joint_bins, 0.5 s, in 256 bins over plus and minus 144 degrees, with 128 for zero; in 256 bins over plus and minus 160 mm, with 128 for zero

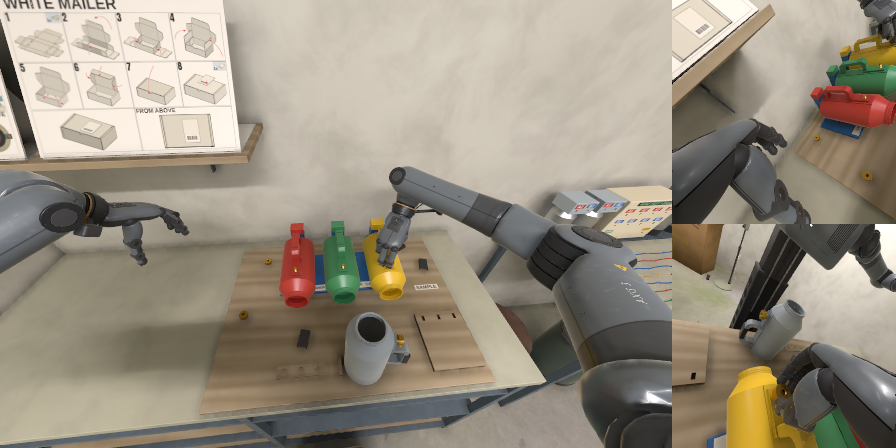R joints 63 51 -61 73 114 -96 -104, 563 -208 196, 1 -2 -100, -74 67 -2, 15, tips 16 37 121, 26 70 124, 6 68 124, -13 40 62. L joints 5 86 1 118 86 -60 5, 540 365 336, 0 0 -100, -91 42 0, 87, tips 17 5 123, 28 -98 125, 6 -99 125, -17 -99 121. Torso joints 780. Base. Head -5 41. Camera 136 -6 723, 75 -7 -66, -9 -100 0

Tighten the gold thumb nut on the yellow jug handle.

119 144 129 150 123 162 173 1 129 129 127 128 127 128 128 126 127 128 128 126 128 128 127 128 128 128 128 232 128 128 128 128 128 128 128 128 128 128 128 128 129 128 128 128 128 128
